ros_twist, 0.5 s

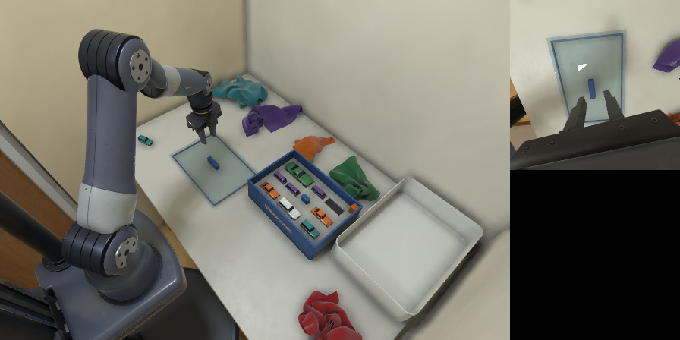R 473 261 936, 1 0 -100, 98 20 1, 35. Base. Camera 150 -399 1690, 38 47 -80, 78 -63 -1

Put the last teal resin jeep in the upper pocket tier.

twist: {linear: {x: -0.120, y: 0.199, z: -0.011}, angular: {x: 0.00, y: 0.00, z: 0.13}}
gripper: {position: 0.035}
cmd_vel: {linear: {x: 0.000, y: 0.000}, angular: {z: 0.000}}
